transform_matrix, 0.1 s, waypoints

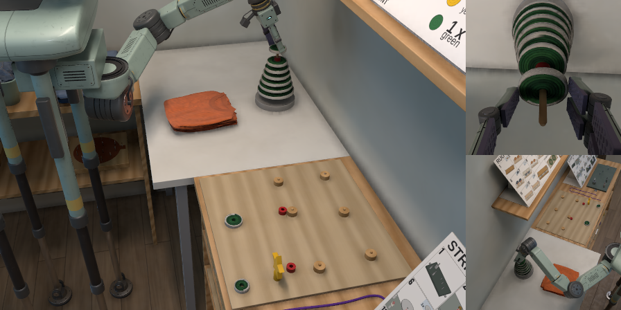R 758 302 1030, 40 7 -91, -17 99 0, 57. Base. Camera 450 -1233 1728, 8 80 -60, 99 -10 0
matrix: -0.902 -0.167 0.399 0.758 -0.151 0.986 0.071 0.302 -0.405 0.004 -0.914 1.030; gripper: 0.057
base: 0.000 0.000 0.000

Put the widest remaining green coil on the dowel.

matrix: -0.902 -0.165 0.398 0.758 -0.150 0.986 0.070 0.302 -0.404 0.003 -0.915 1.009; gripper: 0.048
